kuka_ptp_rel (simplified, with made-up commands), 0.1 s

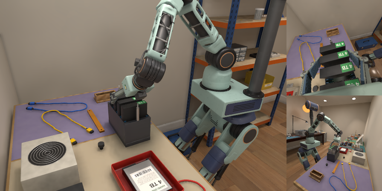R joints 3 40 41 103 -64 89 -33, 493 25 159, 11 -73 -67, -99 -14 0, 101. Torso joints 312. Base. Camera 696 808 569, -30 -84 -44, -94 33 1

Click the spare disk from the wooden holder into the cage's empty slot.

PTP_REL {A1 -0.03, A2 0.06, A3 -0.04, A4 0.01, A5 -0.04, A6 -0.05, A7 0.06}
GRIP(91.4)
